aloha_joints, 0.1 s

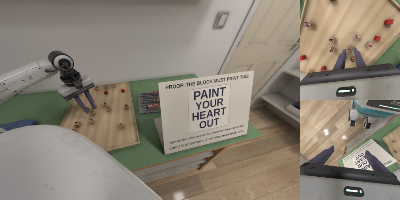R joints 155 31 -114 94 -36 101 -123, 343 -146 377, 0 0 -100, 0 100 0, 128. L joints 116 110 -108 116 -95 99 -84, 271 524 58, 1 0 -100, -100 2 -1, 31. Torso joints 290. Base. Head 34 43. Camera 139 46 465, 61 41 -68, 56 -83 0
[2.020, 1.927, -1.887, 2.030, -1.667, 1.723, -1.473, 0.24, 2.707, 0.535, -1.988, 1.642, -0.624, 1.768, -2.151, 1.00, 0.290, 0.000, 0.000, 0.000, 0.591, 0.743]

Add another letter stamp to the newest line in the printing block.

[2.016, 1.927, -1.892, 2.029, -1.670, 1.715, -1.469, 0.24, 2.707, 0.535, -1.988, 1.641, -0.623, 1.768, -2.151, 1.00, 0.290, 0.000, 0.000, 0.000, 0.588, 0.742]
